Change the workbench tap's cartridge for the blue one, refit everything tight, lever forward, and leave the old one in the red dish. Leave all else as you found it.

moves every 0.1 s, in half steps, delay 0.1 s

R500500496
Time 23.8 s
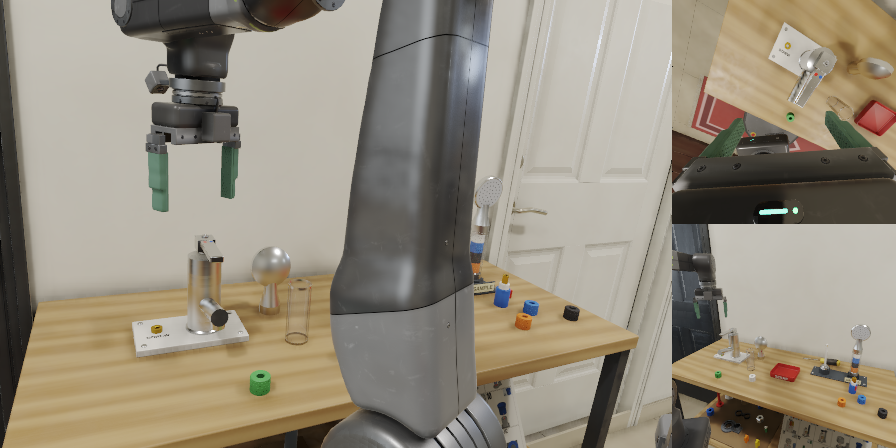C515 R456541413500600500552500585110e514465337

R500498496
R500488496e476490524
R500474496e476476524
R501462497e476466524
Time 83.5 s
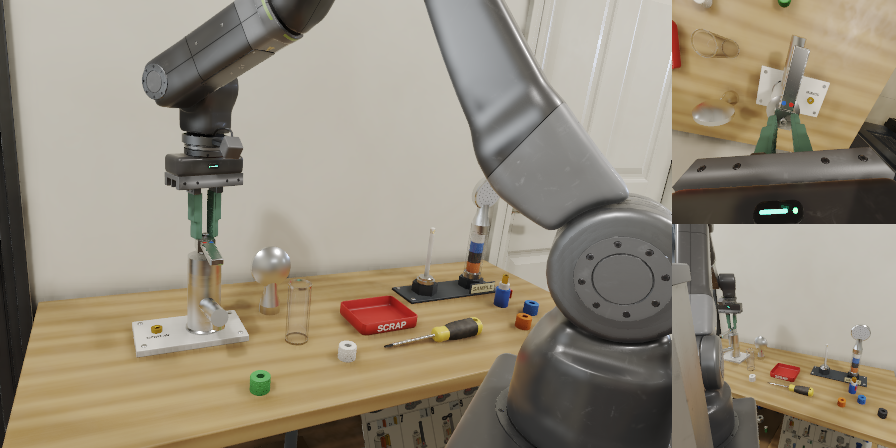C515 R452561438500600500427500431018e511448384

R503498496500590500500
R501498497500612500500
R501500497500616500500
R501500497500618500500
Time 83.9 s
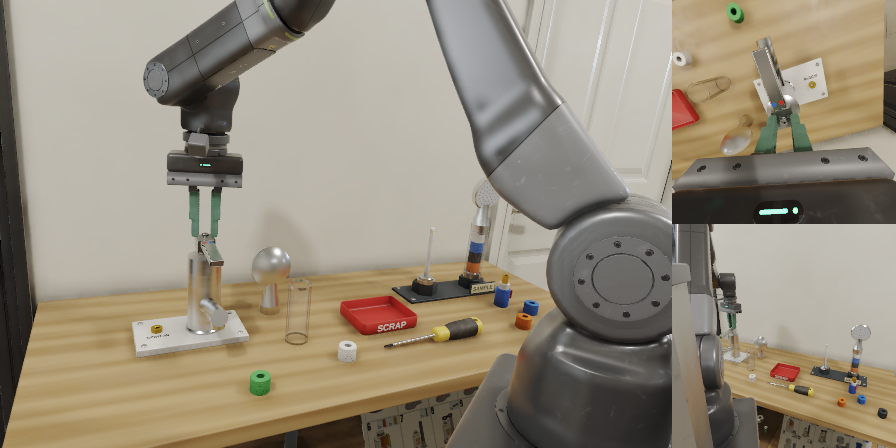C515 R452560438499600500401499490018e512448384

R503502496500618500500
R502500495500618500500
R500500496499618498500
R500500496499618498500
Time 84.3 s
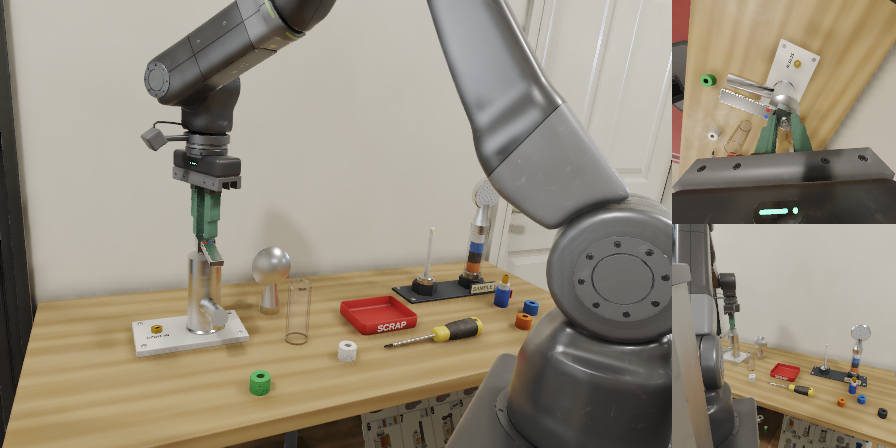C515 R452560438499600500428500570018e512448384

R501502497500618500500
R501502497500616500500
R501500497500616500500
R501500497500618500500
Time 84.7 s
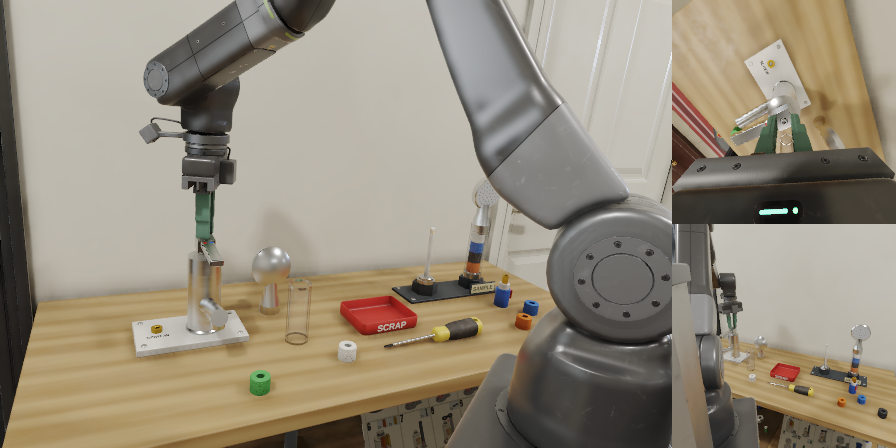C515 R452560438500600500507500600018e512448384

R502500495500618500500
R502502495500618500500
R501502497500618500500
R501502497500618500500
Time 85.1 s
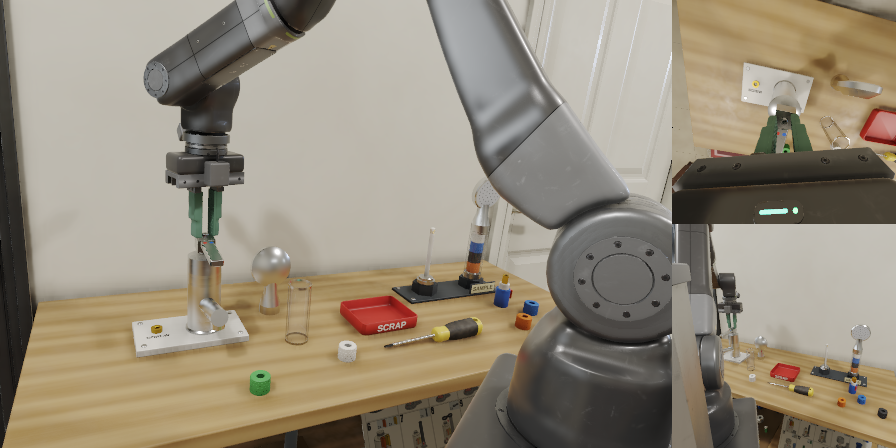C515 R452560438499600500581500558018e512448384

R501500497500618500500
R500500496500618500500
R500500496500618500500
R502502495500616500500
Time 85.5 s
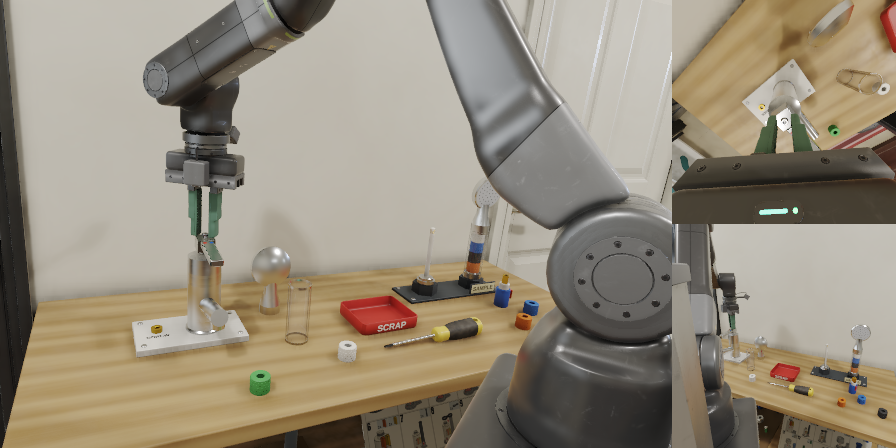C515 R452560438500600500597500475018e512448384

R503504496500616500500
R501504497500618500500
R501502497500618500500
R501500497500616500500
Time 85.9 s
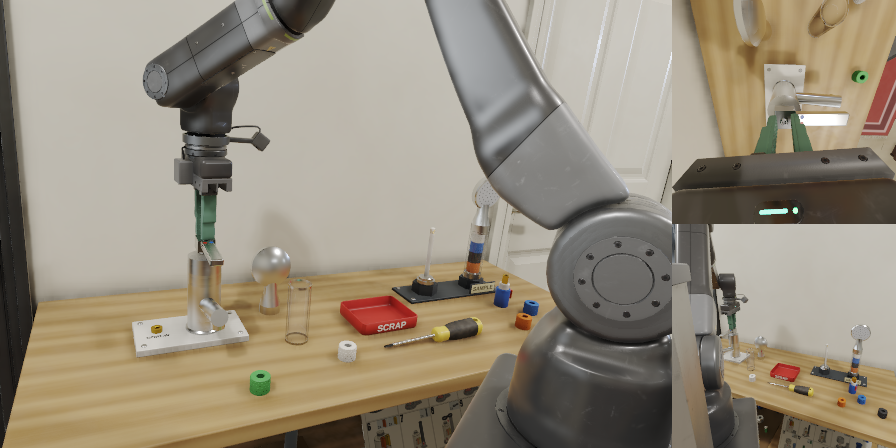C515 R452561438500600500543500410018e512448384

R501500497500608500489
R500502496500568500500
hold
R502500495500504500500
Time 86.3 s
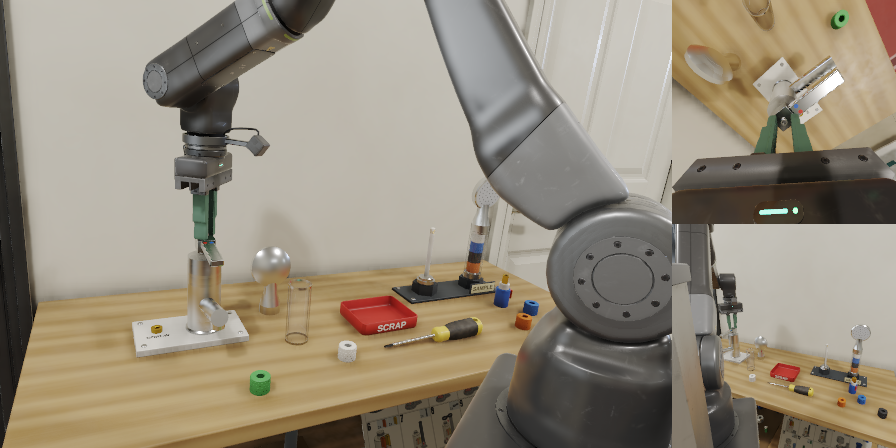C515 R452561438500600500482500402010e511448384

hold
hold
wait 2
R501500497500452500500
R501500497501404502500
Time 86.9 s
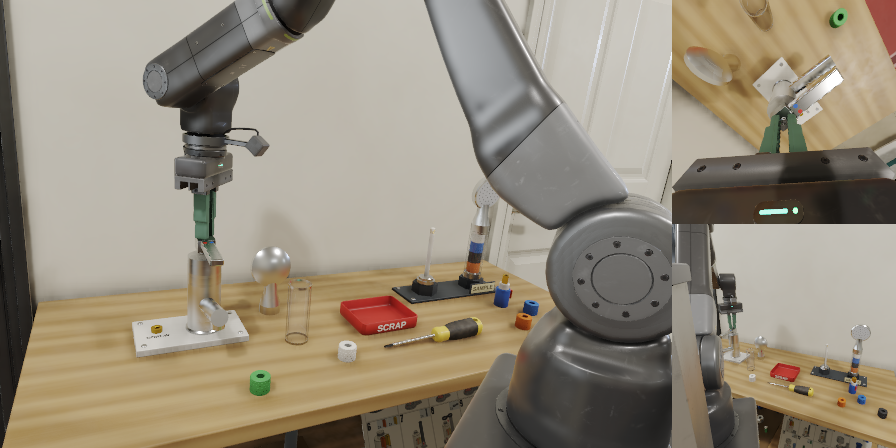C515 R452561438500600500482500402010e512448384

R501500497501386502500
R501500497500384500500
R501500497502382499500
R501502497503382501500
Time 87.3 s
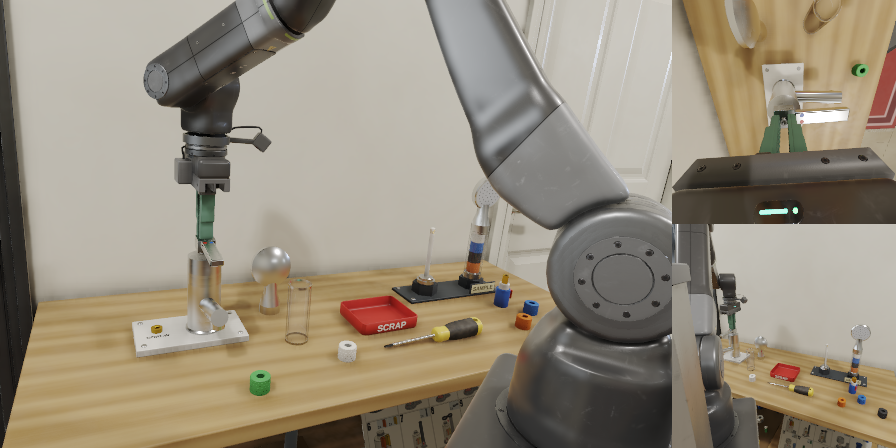C515 R452561438500600499556500417010e512448384

R501502497500382500500
R501502497500382500500
R501502497500384500500
R501502497501384502500
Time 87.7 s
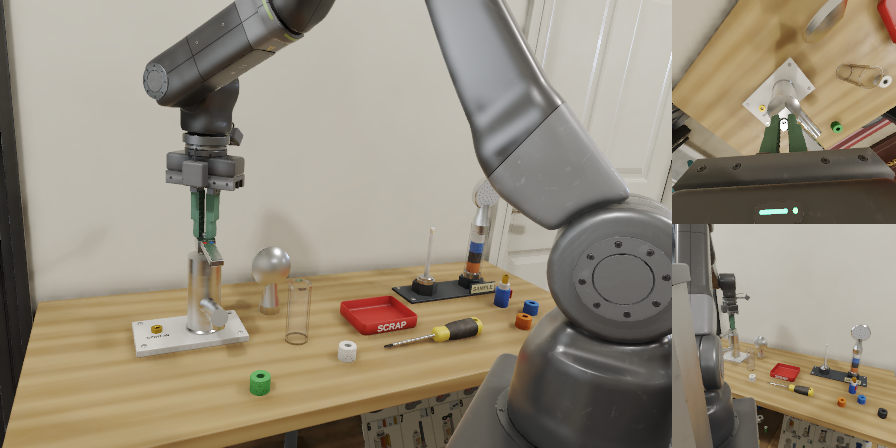C515 R452561438500600499599500490010e512448384

R499502498501382502500
R499502498503382501500
R499502498503382501500
R499502498501382502500
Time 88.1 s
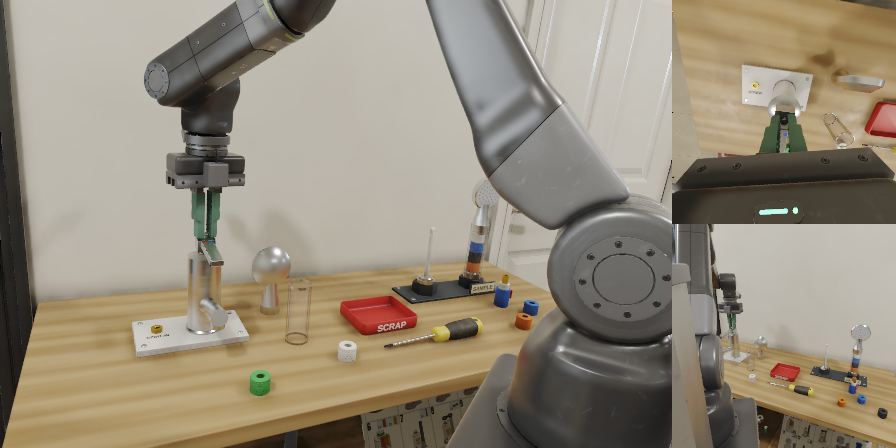C515 R452561438500600499572501569010e512448384

R499502498500382500500
R498502496503382501500
R498502496503382501500
R498502496501384502500
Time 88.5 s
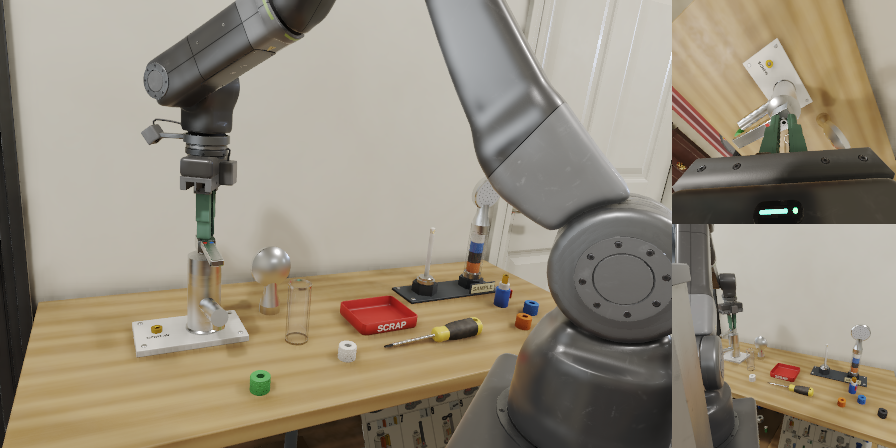C515 R452560438500600499493501600010e512448384

R498502496501384502500
R498502496501382502500
R500502496501382502500
R500502496501382502500
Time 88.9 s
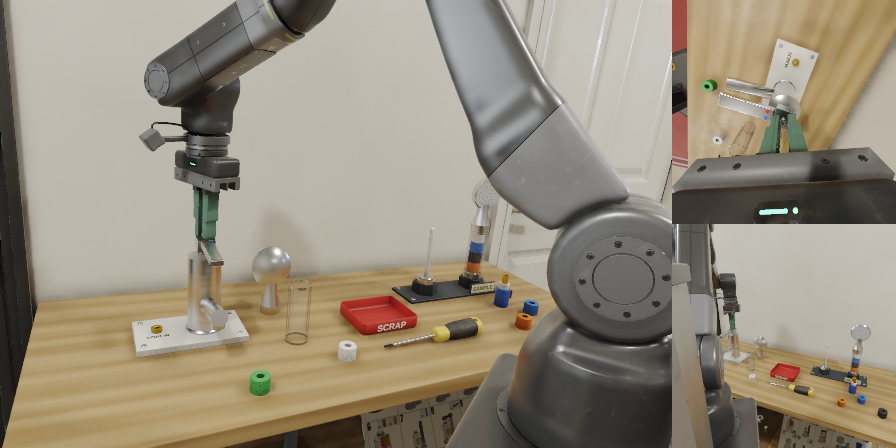C515 R452560438500600499419500559010e512448384

R500502496503382501500
R500502496502382499500
R500502496500384500500
R500502496500394500500
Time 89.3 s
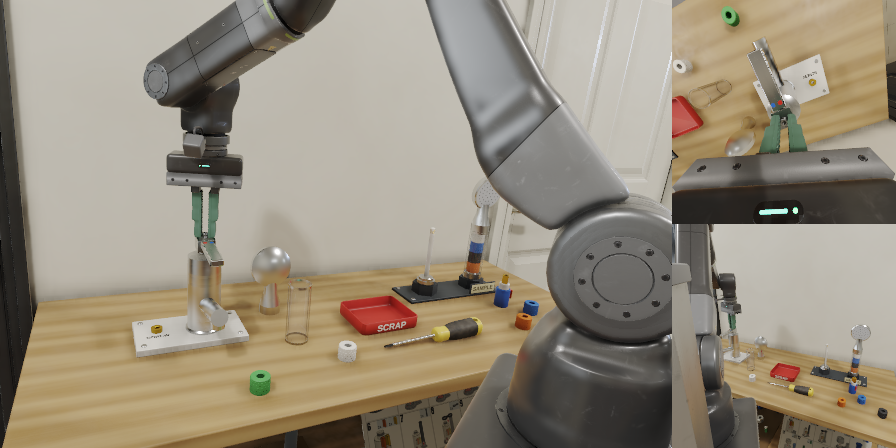C515 R452560438500600500403500475010e511448384

R501502497501432502500
hold
hold
hold
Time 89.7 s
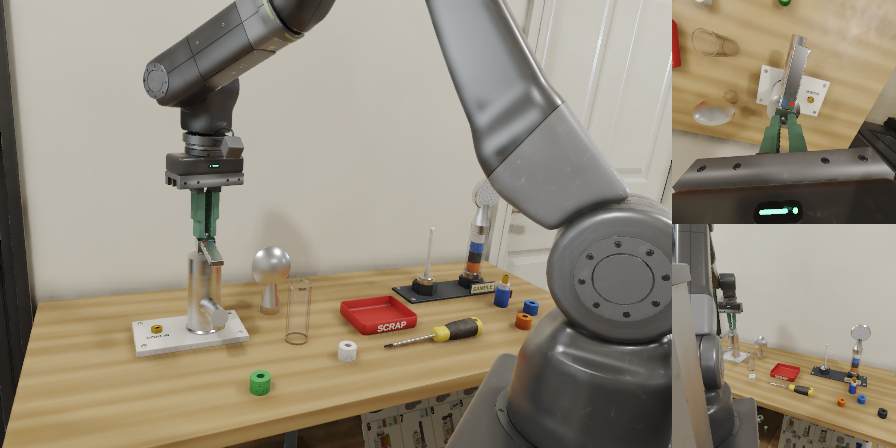C515 R452560438499600500428500431010e512448384

R502502495500500500508
hold
hold
hold
hold
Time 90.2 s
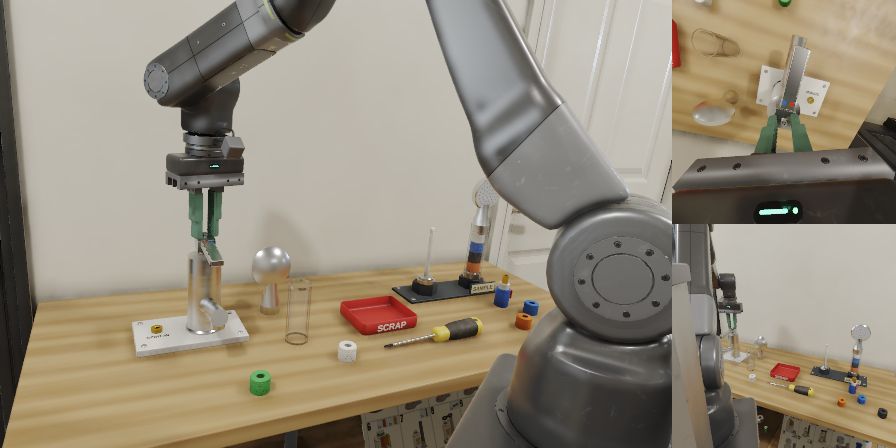C515 R452561438499600500428499431018e512448384

hold
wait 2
R501500497500524500526
R501500497500552500500
R501498497500582500500
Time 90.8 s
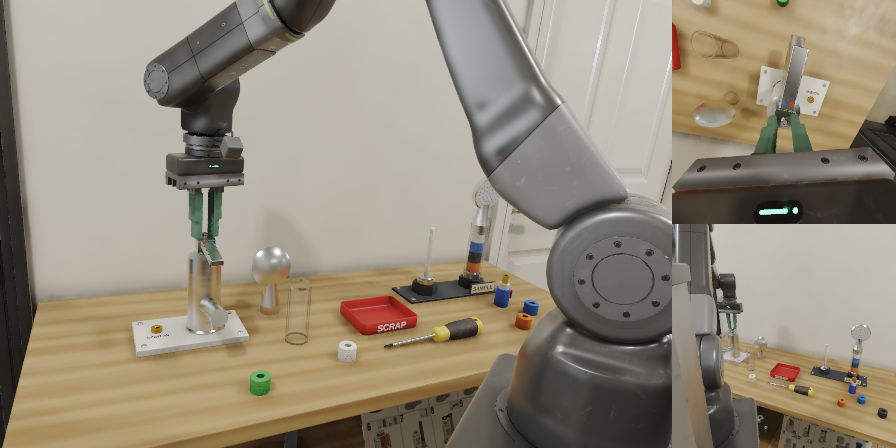C515 R452561438499600500424499436018e512448384

R501496497500604500500
R500496496500614500500
R500496496500616500500
R501496497499618498500
